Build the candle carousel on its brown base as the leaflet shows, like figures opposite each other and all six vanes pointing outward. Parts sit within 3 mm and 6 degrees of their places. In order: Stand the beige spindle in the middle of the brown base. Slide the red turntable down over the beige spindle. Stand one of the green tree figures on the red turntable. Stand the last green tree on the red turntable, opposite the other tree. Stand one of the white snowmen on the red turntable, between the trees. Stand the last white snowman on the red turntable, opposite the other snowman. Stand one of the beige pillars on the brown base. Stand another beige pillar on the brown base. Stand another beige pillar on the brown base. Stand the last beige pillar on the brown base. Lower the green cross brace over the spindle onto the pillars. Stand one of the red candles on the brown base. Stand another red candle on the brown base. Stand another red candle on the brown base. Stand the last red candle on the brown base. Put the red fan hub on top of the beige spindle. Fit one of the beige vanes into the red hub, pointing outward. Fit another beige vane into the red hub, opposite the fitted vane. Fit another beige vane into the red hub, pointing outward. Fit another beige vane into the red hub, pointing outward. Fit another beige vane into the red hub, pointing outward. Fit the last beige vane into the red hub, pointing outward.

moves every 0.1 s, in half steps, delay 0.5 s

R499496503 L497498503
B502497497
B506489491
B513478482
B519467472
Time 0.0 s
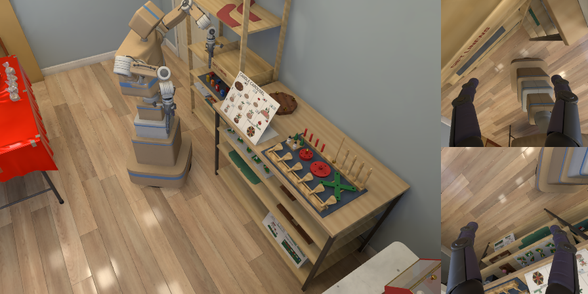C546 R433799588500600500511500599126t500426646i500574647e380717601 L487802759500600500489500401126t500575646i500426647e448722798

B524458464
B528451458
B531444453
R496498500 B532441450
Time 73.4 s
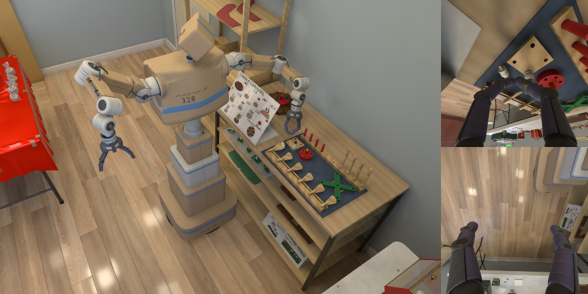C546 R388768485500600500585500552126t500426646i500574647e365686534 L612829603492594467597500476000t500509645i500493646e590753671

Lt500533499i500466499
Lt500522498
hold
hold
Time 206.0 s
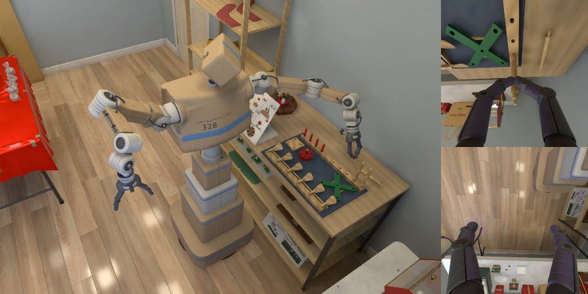C546 R416768435500600500586500551126t500426646i500574647e394686485 L685810538524588460586500552000t500506645i500494646e626745600

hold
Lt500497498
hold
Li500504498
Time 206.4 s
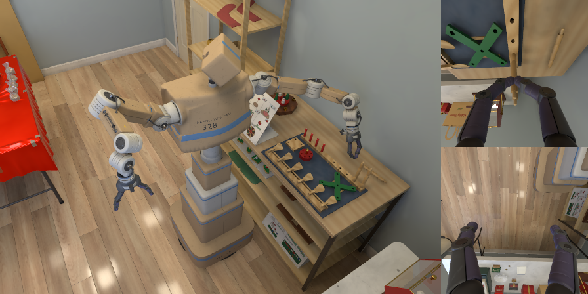C546 R416768435500600500586500551126t500426646i500574647e394686485 L685810538524588460586500552000t500507646i500494646e626745600

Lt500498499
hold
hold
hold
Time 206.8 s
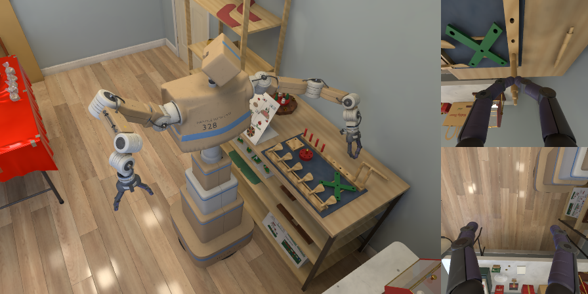C546 R416768435500600500586500551126t500426646i500574647e394686485 L685810538524588460586500552000t500507646i500494646e626745600

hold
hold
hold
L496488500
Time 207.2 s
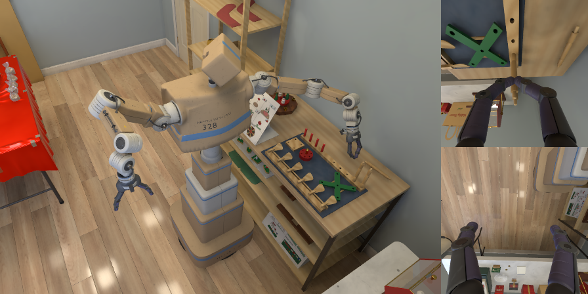C546 R416768435500600500586500551126t500426646i500574647e394686485 L685810538524588460586500552000t500507646i500494646e626745600

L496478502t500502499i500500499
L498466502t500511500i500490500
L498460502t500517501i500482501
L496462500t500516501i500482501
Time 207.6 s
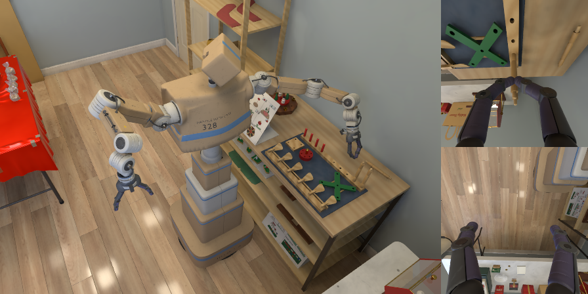C546 R416768435500600500586500551126t500426646i500574647e394686485 L685810538524588460586500552000t500507646i500494646e626745600

L496472502t500509500
L498484502i500495500
L498492502
hold
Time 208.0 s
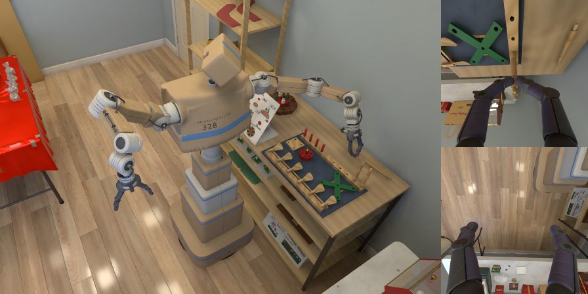C546 R416768435500600500586500551126t500426646i500574647e394686485 L685806538525588459586500552007t500513645i500490646e626744600

Lt500499500i500501500
hold
R498490502e504492496 L498488502e500494496
R498478502e504480496 L498476502e500482496
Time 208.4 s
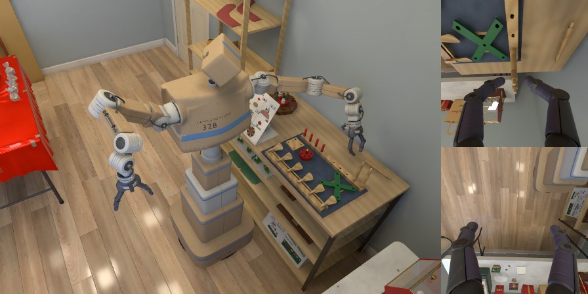C546 R416768435500600500586500551126t500426646i500574647e394686485 L684801538525588460586500552034t500526646i500475647e626741600

R498462502e504464498 L496460500e500468494
R496450502e504456498 L496448500e500460494
R496442502e506450500 L496442502e500454492
R498450502e506454498 L498448502e500456494
R498456502e506456496 L498454500e500460494
R498458502e504458496 L498456500e500460494
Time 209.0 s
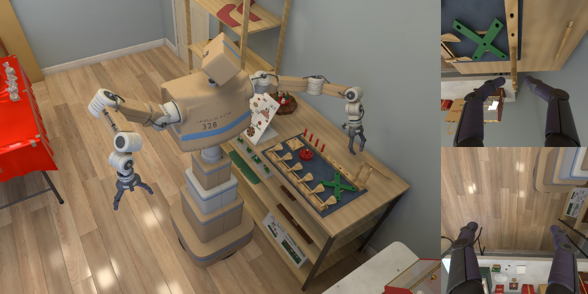C546 R416766435500600500586500551126t500426646i500574647e394685485 L685799538525588460586500552032t500525646i500476647e626740600

R498458502e502460496 L496458502e500460496
R498458502e502458496 L498456502e500460496
R498456502e504458496 L498454502e500460496
R498456502e504458496 L496454502e500460496
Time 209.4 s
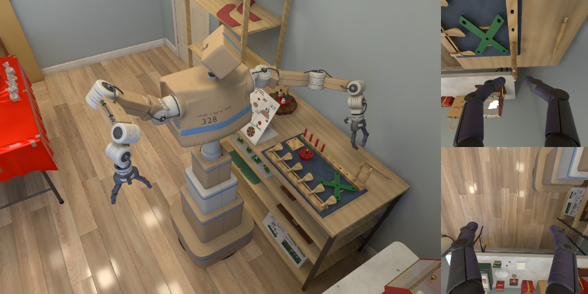C546 R416755435500600500586500551126t500426646i500574647e394675485 L684789538525588459586500552032t500525646i500476647e626731599

R498458502e504460496 L496458502e500462496
R496464502e502462494 L496462502e500464496
R496472502e500468492 L498472502e500470496
Re500482492
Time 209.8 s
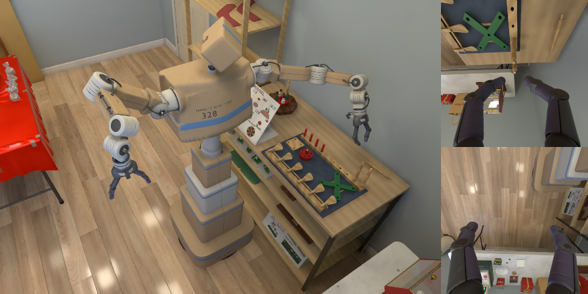C546 R416747435500600500586500551126t500426646i500574647e394667485 L685781538525588459586500552032t500525646i500476647e626723599

hold
L496496502
hold
hold
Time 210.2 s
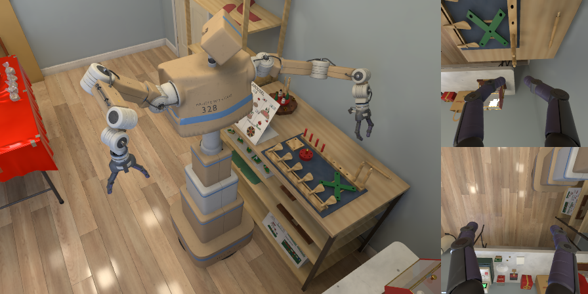C546 R416739435500600500586500551126t500426646i500574647e394658485 L684772538525588460586500552032t500525646i500476647e626714599

B501500500
B506500500
R498498500 B514500500
B523501500
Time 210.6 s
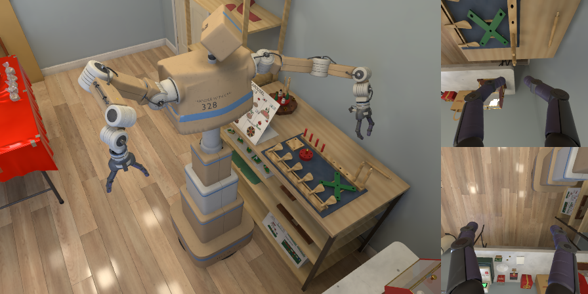C546 R416738435500600501586500551126t500426646i500574647e393656484 L684771538524588460586500552032t500525646i500476647e626712599

B531501500
B538501500
B541501500
B540501501
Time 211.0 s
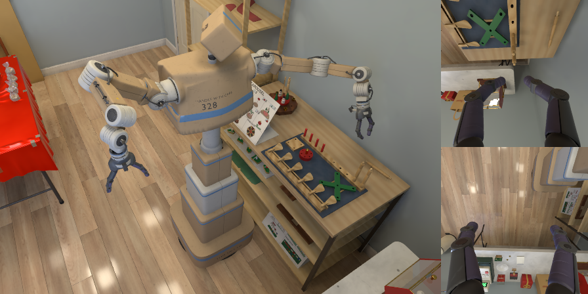C546 R416737435500600500586500551126t500426646i500574647e394656484 L685771538525588459586500552032t500525646i500476647e627712598

B538500501
B533500500
B525501500
B516501500
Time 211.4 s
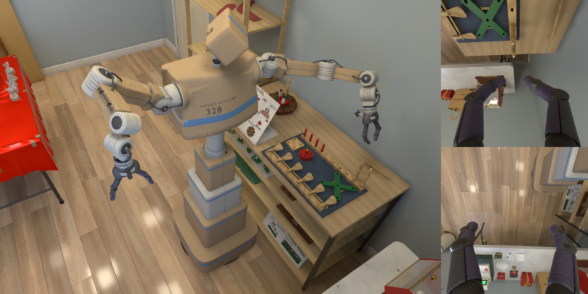C546 R423737424500600500586500551126t500426646i500574647e401656473 L691771527525588459586500552032t500525646i500476647e633712587

hold
hold
hold
hold
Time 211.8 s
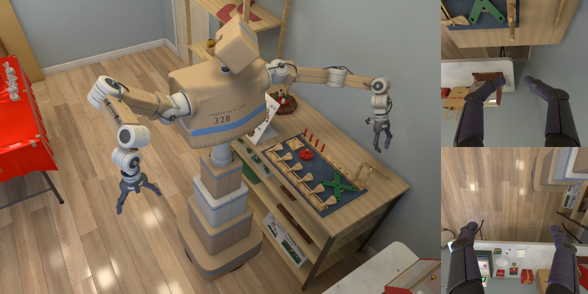C546 R432738411500600501586500552126t500426646i500574647e408656461 L700771514524588460586500552032t500525646i500476647e641712576

hold
hold
hold
hold
